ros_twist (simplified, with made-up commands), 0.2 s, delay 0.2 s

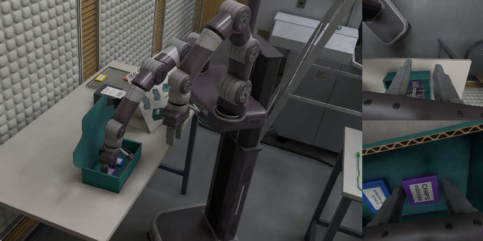R 513 103 17, 9 -8 -99, 58 81 -1, 69. L 327 309 312, -1 0 -100, 76 65 -1, 40. Base. Camera 757 1329 1125, -33 -76 -55, -94 33 11

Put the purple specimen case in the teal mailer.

right_twist: {linear: {x: -0.024, y: 0.006, z: 0.211}, angular: {x: 0.00, y: 0.00, z: 0.00}}
right_gripper: {position: 0.069}
left_twist: {linear: {x: 0.002, y: 0.001, z: -0.001}, angular: {x: 0.00, y: 0.00, z: 0.00}}
left_gripper: {position: 0.040}
cmd_vel: {linear: {x: 0.000, y: 0.000}, angular: {z: 0.00}}
